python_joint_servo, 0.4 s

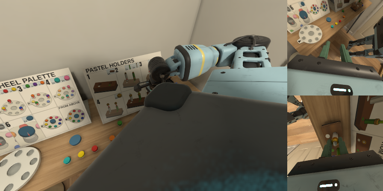R joints 85 94 -78 139 -98 82 163, 283 -390 111, 0 -1 -100, 89 -45 0, 22. L joints 72 80 -47 111 -50 71 121, 412 296 249, 7 -77 -63, -99 -10 2, 34. Torso joints 468. Base. Head -54 46. Camera 120 -66 548, 41 -57 -72, -81 -58 0
right.servo_j([1.479, 1.633, -1.360, 2.420, -1.711, 1.423, 2.837])
right.gripper.move(0.022)
left.servo_j([1.256, 1.396, -0.820, 1.940, -0.876, 1.235, 2.110])
left.gripper.move(0.034)
torso.move(0.468)
base.move(0.000, 0.000, 0.000)
head.move(-0.950, 0.800)

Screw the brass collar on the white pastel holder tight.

right.servo_j([1.477, 1.633, -1.358, 2.420, -1.711, 1.423, 2.843])
right.gripper.move(0.037)
